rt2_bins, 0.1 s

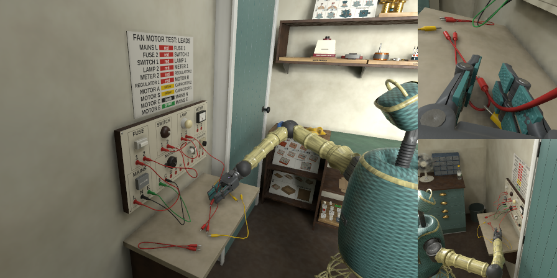R 753 -110 822, 56 76 -32, 81 -59 0, 30. Base. Camera 617 921 1500, 15 -93 -34, -99 -17 2

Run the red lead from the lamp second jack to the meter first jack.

0 129 129 127 126 130 129 191 128 128 128
